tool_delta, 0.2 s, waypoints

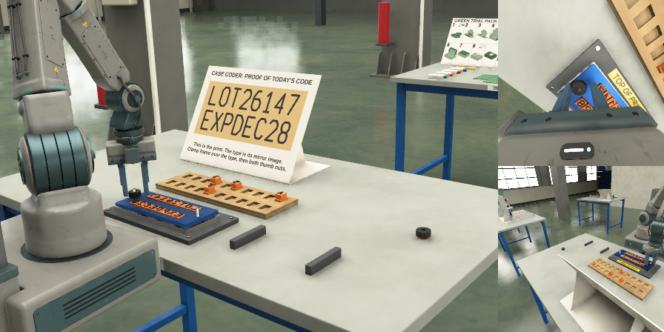R -292 482 1415, 1 100 1, 98 -1 22, 37. Base. Camera 535, -1 29 96, 100 5 0

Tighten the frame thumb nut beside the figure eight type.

R500500500500500500500 B500500500
